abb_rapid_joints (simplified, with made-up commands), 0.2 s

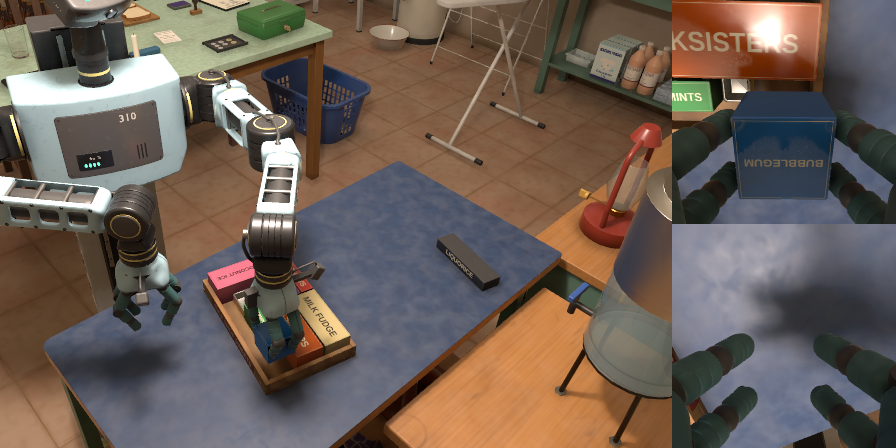R joints 107 19 -103 85 -74 85 -14, 493 -38 115, 0 0 -100, -22 -98 0, 34, tips 18 -25 132, 19 25 131, -19 25 131, -19 -25 131. L joints 96 10 -91 38 -87 94 32, 626 138 111, 0 0 -100, 100 5 0, 48, tips 19 32 130, 19 -32 131, -19 -32 131, -19 32 131. Torso joints 614. Base. Camera 1276 -139 913, -67 40 -62, 48 88 5
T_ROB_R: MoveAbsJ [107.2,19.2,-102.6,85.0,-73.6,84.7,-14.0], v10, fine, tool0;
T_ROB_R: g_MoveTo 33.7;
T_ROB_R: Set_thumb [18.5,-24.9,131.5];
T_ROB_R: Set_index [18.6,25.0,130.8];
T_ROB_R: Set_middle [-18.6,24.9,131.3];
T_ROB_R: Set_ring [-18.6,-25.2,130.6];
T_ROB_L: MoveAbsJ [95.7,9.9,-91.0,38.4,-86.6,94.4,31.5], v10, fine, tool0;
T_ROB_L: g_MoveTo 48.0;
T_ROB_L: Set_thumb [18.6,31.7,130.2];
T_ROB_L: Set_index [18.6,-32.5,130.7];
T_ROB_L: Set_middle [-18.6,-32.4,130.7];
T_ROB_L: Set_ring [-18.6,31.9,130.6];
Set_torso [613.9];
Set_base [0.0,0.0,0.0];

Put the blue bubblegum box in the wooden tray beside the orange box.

T_ROB_R: MoveAbsJ [107.2,19.5,-102.6,85.1,-73.6,84.7,-14.1], v20, fine, tool0;
T_ROB_R: g_MoveTo 33.3;
T_ROB_R: Set_index [18.6,24.6,131.6];
T_ROB_R: Set_middle [-18.6,24.8,131.4];
T_ROB_R: Set_ring [-18.6,-25.3,130.5];
T_ROB_L: MoveAbsJ [95.7,9.6,-91.0,38.3,-86.6,94.4,31.6], v20, fine, tool0;
T_ROB_L: g_MoveTo 33.0;
T_ROB_L: Set_thumb [18.6,19.4,127.8];
T_ROB_L: Set_index [18.6,-13.1,126.1];
T_ROB_L: Set_middle [-18.6,-13.3,126.1];
T_ROB_L: Set_ring [-18.6,14.2,126.9];
Set_base [0.0,0.5,0.0];
